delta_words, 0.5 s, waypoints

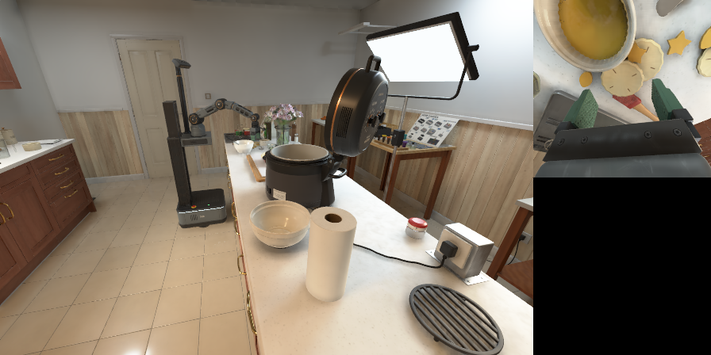R -108 484 2062, 0 100 1, -46 1 -89, 84. Base. Camera 545, 0 40 92, 100 1 0

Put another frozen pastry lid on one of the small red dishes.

R right 2 down 39 tipnear 1 B500500500
